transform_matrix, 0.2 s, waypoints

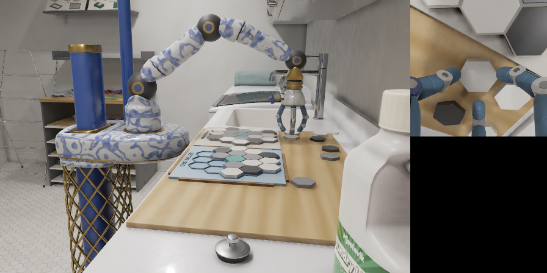R 629 22 49, 0 0 -100, 2 100 0, 50, tips 0 -33 146, 29 17 147, -29 17 147. Base. Camera 529 -1258 328, -17 96 -24, 98 18 0
matrix: -1.000 0.022 0.005 0.629 0.022 1.000 0.002 0.022 -0.005 0.002 -1.000 0.049; gripper: 0.050; thumb: 0.000 -0.033 0.146; index: 0.029 0.017 0.147; middle: -0.029 0.017 0.147
base: 0.000 0.000 0.000

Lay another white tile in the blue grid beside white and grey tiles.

matrix: -1.000 0.018 0.005 0.629 0.018 1.000 0.002 0.021 -0.005 0.002 -1.000 0.041; middle: -0.029 0.017 0.146
